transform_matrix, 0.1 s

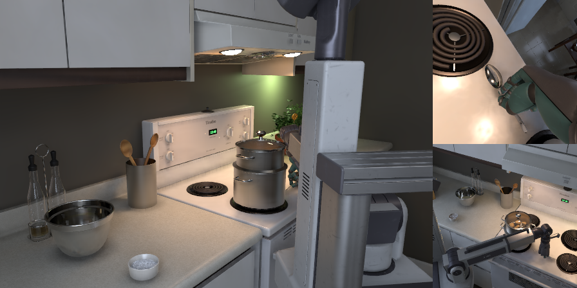R 687 -18 20, 20 35 -91, -38 -83 -41, 0, tips 16 43 121, 23 59 122, 6 54 122, -8 29 70, -16 30 61. Camera -775 485 538, 97 -11 -22, -11 -99 0
matrix: 0.902 -0.382 0.200 0.687 -0.430 -0.830 0.355 -0.018 0.031 -0.406 -0.913 0.020; gripper: 0.000; thumb: 0.016 0.043 0.121; index: 0.023 0.059 0.122; middle: 0.006 0.054 0.122; ring: -0.008 0.029 0.070; little: -0.016 0.030 0.061

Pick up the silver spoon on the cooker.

matrix: 0.945 -0.285 0.159 0.684 -0.325 -0.868 0.375 -0.021 0.031 -0.406 -0.913 0.020; thumb: 0.016 0.050 0.118; index: 0.023 0.057 0.122; middle: 0.006 0.049 0.120; ring: -0.008 0.028 0.066; little: -0.016 0.030 0.058
